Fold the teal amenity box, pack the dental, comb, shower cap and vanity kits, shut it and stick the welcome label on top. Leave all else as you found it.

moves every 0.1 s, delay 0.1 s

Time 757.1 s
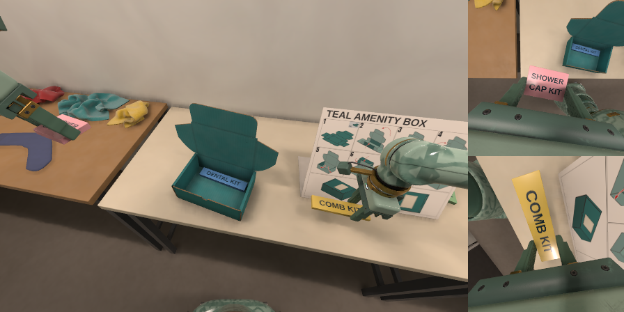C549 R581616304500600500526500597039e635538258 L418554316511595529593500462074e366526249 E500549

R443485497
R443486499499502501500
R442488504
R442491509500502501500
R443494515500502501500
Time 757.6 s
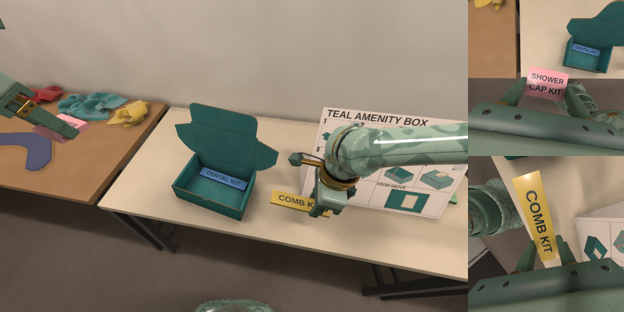C549 R551608304501600500529500596039e619532283 L418553315511595529593500462074e366526249 E500549

R444497520500502501500
R445499523500502501500
R445499524
R445499525500502501500
R445500525
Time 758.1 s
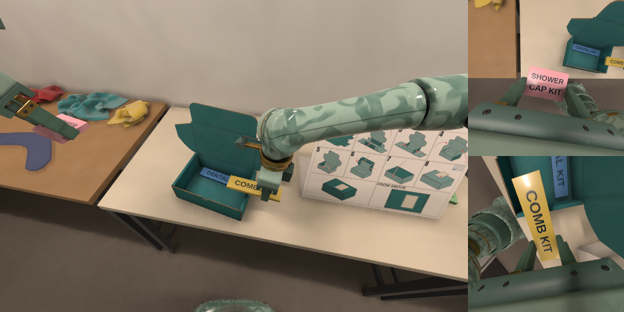C549 R521607315501600499533500595039e591530303 L418553315511595529593500462074e366526249 E500549

R445500526501502502500
R447504525501502502500
R460520519
R476539512501501501500
R490557506
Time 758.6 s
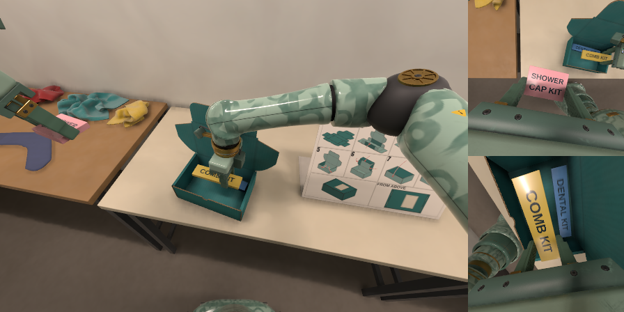C549 R496613327501600499535501594039e564535309 L418554315511595529593500462074e366526249 E500549

R498562503
R501548501
R501527501501500500512
R501511501
hold
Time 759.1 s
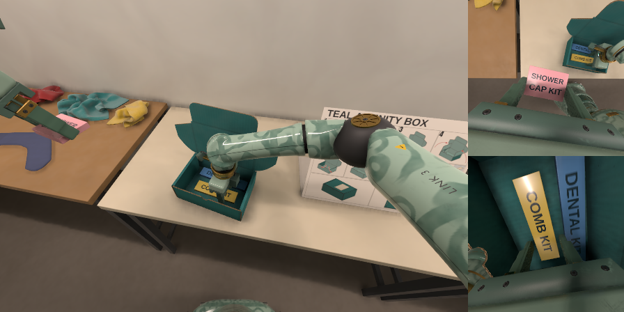C549 R494636328501600500536500593051e557552307 L418553315512595529593500462074e366526249 E500549

R501501500
R501500500
R501495499
R500486499
R500464500
R501444500
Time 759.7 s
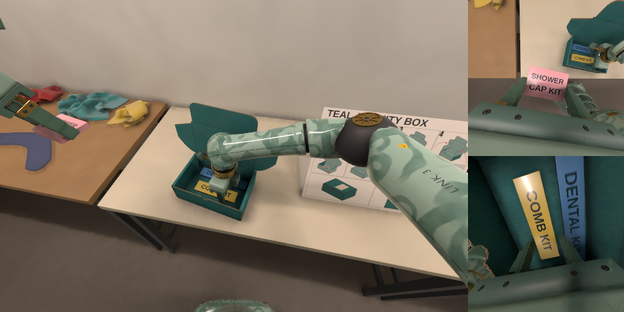C549 R495633327500600500536500593051e558551307 L418553315512595529593500462074e366526249 E500549

R505439499
R512445496e517459500
R527458489
R543472482
R551480478
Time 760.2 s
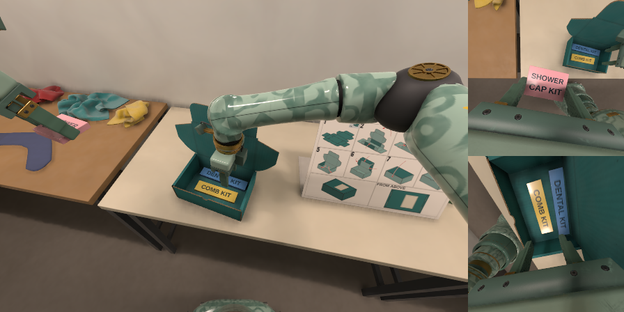C549 R500606326500600501536499593051e568532308 L418554316512595529593500462074e366526249 E500549

R552482478
R554484482
R556488489
R557493501500500499500
R553497510
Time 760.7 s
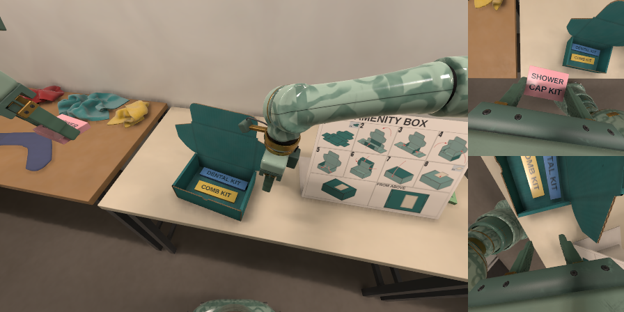C549 R528597316499600500536500593051e596524300 L418554316512595529593500462074e366526249 E500549

R534500508
R513501503
hold
hold
hold
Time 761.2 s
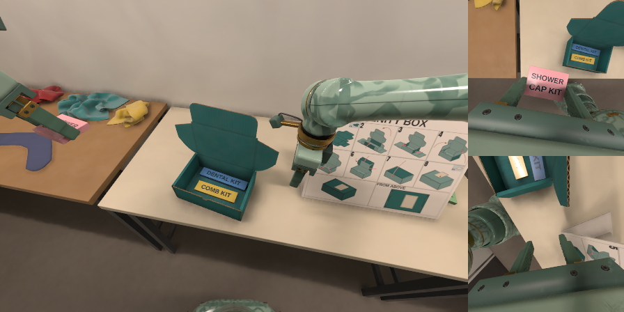C549 R543596319500600500536500593051e608525293 L418554316512595529593500462074e366526249 E500549

hold
hold
hold
hold
B500499500
B501493501
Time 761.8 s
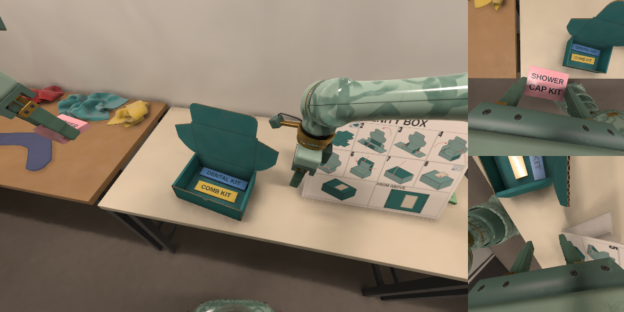C549 R543596319500600500536500593051e607525293 L418554316512595529593500462074e366526249 E500549

B502480501
B503466502
B505455503
B506447503
B506443503
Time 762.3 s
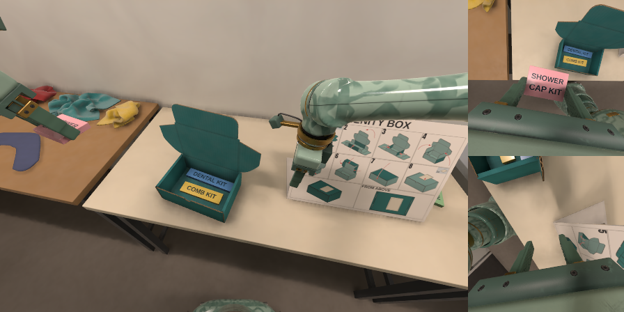C549 R543596319500600500536500593051e605525292 L418554316512595529593500462074e363526249 E500549

B506444503
B506447503
B505455502
B504467502
B502481501
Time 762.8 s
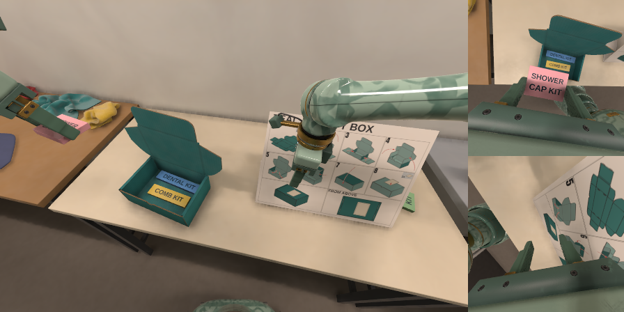C549 R542596319500600500536500593051e605525292 L418554316511595529593501462074e363526248 E500549

hold
hold
hold
hold
hold
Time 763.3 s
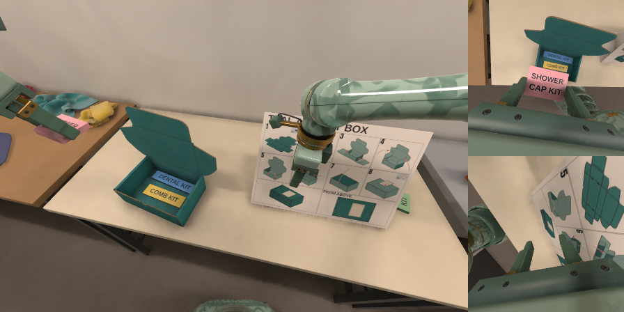C549 R543596319500600500536500593051e608525293 L418554316512595529593500462074e366526249 E500549

hold
hold
R525505490501501502505 L510524504
R551510481502503504510 L520549509501500500500
R563512476503504505500 L526559510
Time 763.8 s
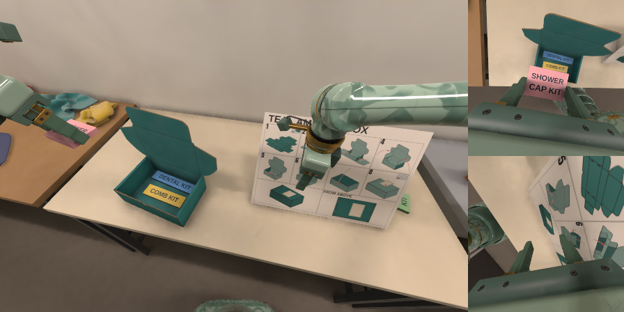C549 R550598316498600501537500593061e612526290 L421561317512595528593500463074e367526250 E500549

R562511476503504504505 L526559510502500499500
R560511476502503504500 L524559510
R560511476502503504505 L523559511
R561512476503504504500 L525559511502500499500e511514527
R562512476503504504505 L524559509
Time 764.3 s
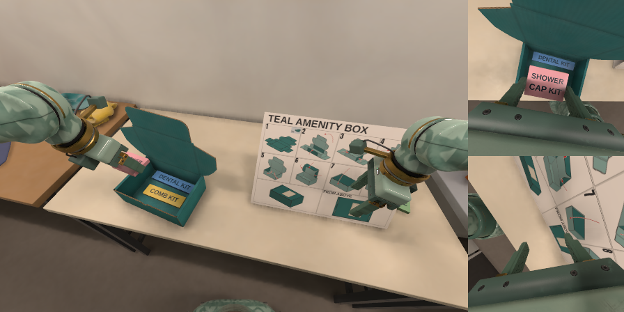C549 R582604304489599506543499590071e636536254 L433593323512595530593500463074e369533261 E500549

R561512476502503504500 L516561506
R561511476502503504504 L509563502501500499500
R561511476502504504500e494510444 L504560500e504517507
R561512476503504504505 L501553499e509523508
R560512477503503504500 L501538500
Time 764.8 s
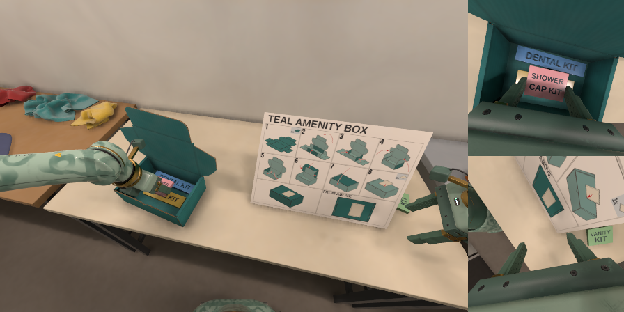C549 R614611291481597512549499587085e639542218 L440625326513594531593499463074e375545272 E500549

R561512480502504504508 L500525500500500500512
R561510495503504505500 L500510500
R557509512504505506505
R543506536504505505500 L500495500
R527503555503504505505 L500487500
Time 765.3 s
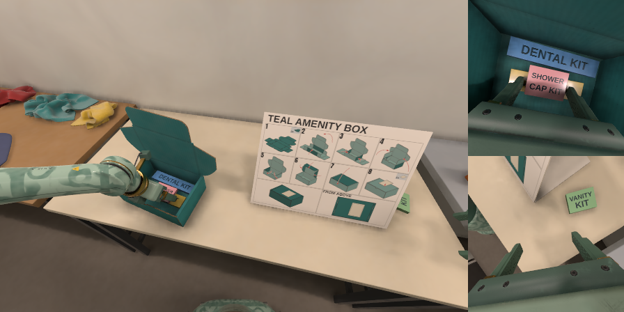C549 R646616289472594519556499583098e637545211 L440633325513594531593500463086e377550273 E500549

R517500565503504504500 L500470501
R513498563503504503500 L500455502
R507499540502502502500 L501448504
R501500516 L503451506
L502470504
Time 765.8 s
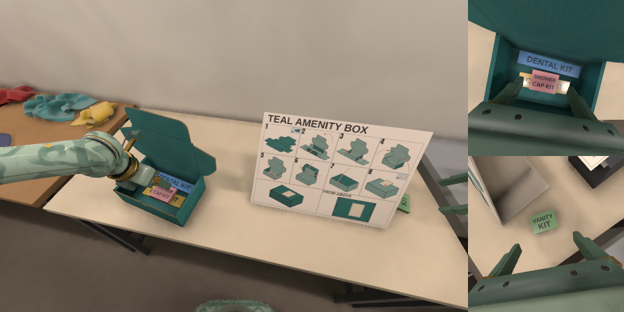C549 R654616314467591524559500580103e639539242 L440613327513594532593499463086e375543271 E500549

L501489501
hold
hold
hold
hold
R488514507492499490500
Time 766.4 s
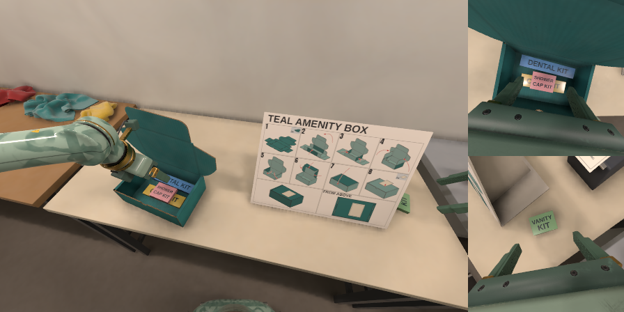C549 R653616315467591524559500580103e639539243 L441608328513594531593499463086e374540271 E500549

R477529515486497481500e494502526
R477540516488497483500
R483544510493499490500
R491533504
R497519501499500499460
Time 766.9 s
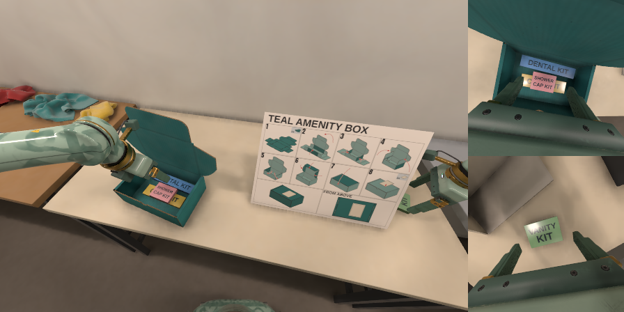C549 R645631320488599508557500582103e636541255 L441608327513594531593499463086e375540271 E500549

R499507500500500500460
R500501500501500500460
R500500499500500500490
R500500500500500500490
R500498500500500500490
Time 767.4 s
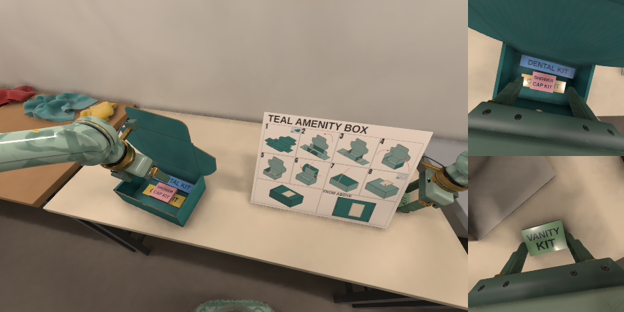C549 R644636321488599508557500582074e635543258 L441608328513594531593499463086e374540271 E500549

R500493500
R500480499
R500468499
R500462499
R502461500500499500500
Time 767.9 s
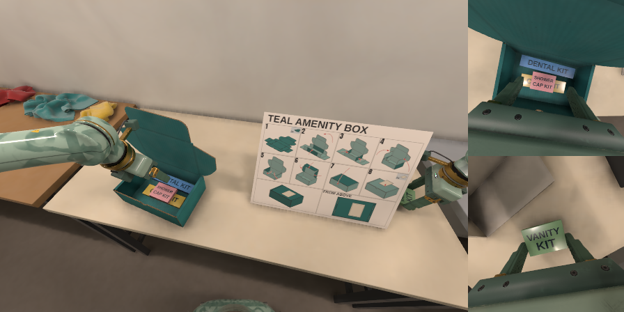C549 R644629321488599508557500582074e636541254 L441608328513594531593499463086e374540271 E500549

R511459499
R519459498
R515474498
hold
hold
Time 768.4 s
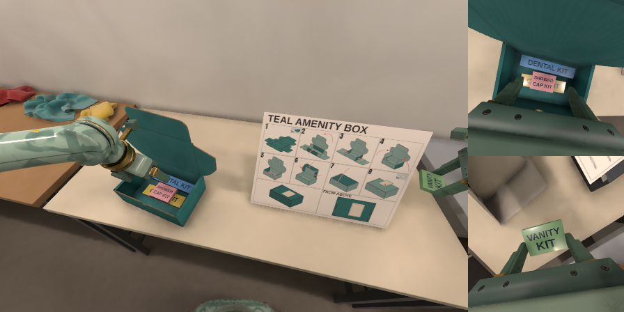C549 R649609321488599508557500582074e638537248 L441608328513594531593499463086e374540271 E500549

R500500500
hold
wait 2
B500501499
B499506496
B498513493
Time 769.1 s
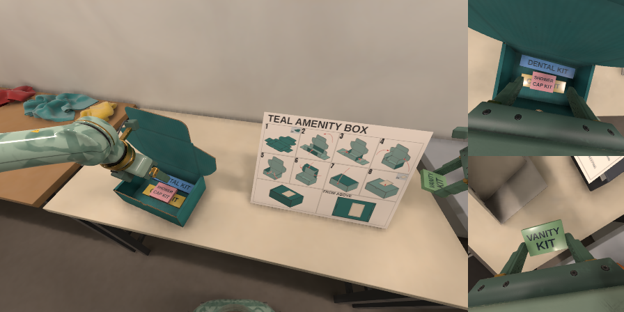C549 R650609321488599508556500583074e638537249 L441608328513594531593500463086e374540271 E500549

R498498499500500499500 B496521489
R498498499 B495528485
B495534482
B494539479
B493545475
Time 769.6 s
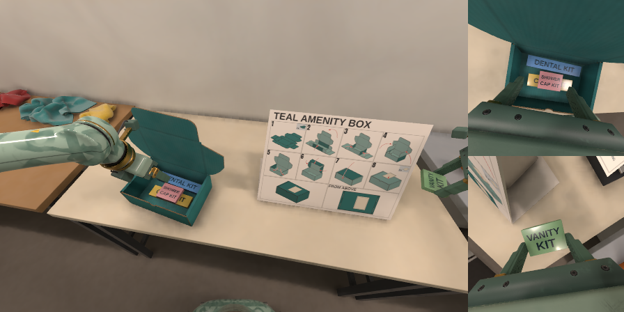C549 R650609321489599508556500583074e638537249 L440608328513594531593500463086e374540271 E500549

B492550473
B492554471
B492556470
B492558469
B491560468
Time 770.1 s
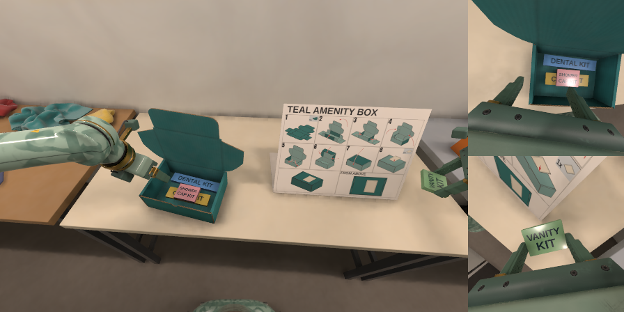C549 R650609321489599508556500583074e638537248 L441608328513594531593500463086e375540271 E500549

B491560467
B491559468
B492558469
B492555470
B492552472
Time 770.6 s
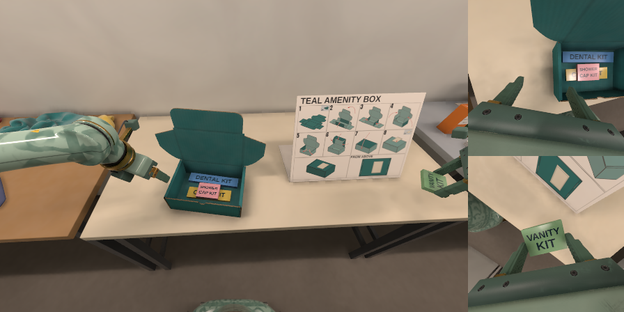C549 R650609321489599508556500583074e638537248 L441608328513594531593500463086e374540271 E500549

B493548475
B493543477
B494537480
B495530483
B496524487
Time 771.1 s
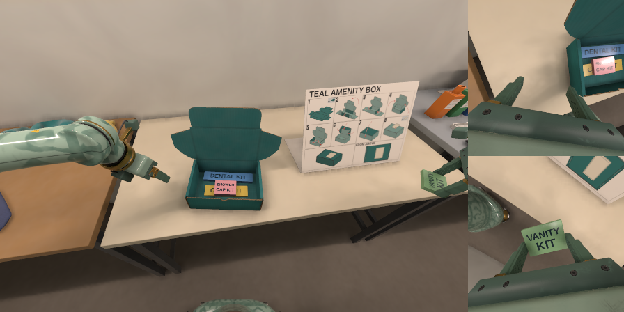C549 R650609321489599508556500583074e638537248 L441608328513594531593499463086e375540271 E500549

R501501500 B497517491
B499510495
hold
L501500500
hold
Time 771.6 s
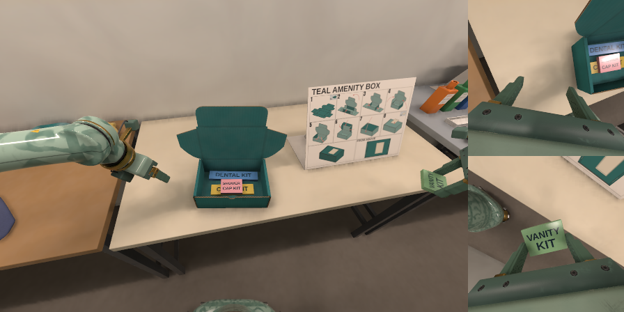C549 R650609321489599508556500583074e638537248 L441608328513594531593499463086e375540271 E500549

hold
hold
hold
hold
hold
